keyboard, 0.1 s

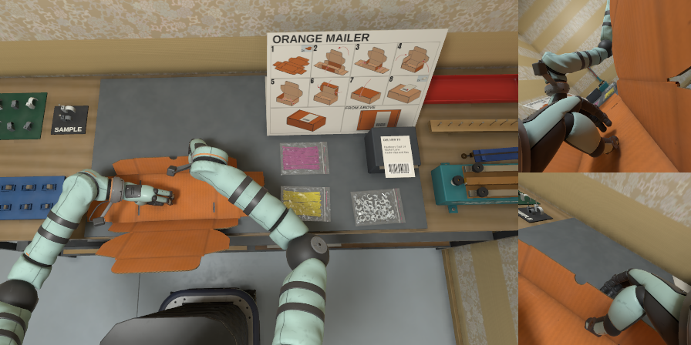R -183 957 311, -32 93 -17, -4 17 99, 43, tips 13 11 104, 18 67 105, 3 68 105. L -255 979 202, 47 88 -5, -88 47 -8, 18, tips 13 -25 103, 18 -55 105, 4 -56 105. Base. Camera 1808, 0 96 28, 100 0 0

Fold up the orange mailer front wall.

R> x1 thumb 0 1 0 index -1 0 0 middle 0 -1 0 L> z26 thumb 1 -3 0
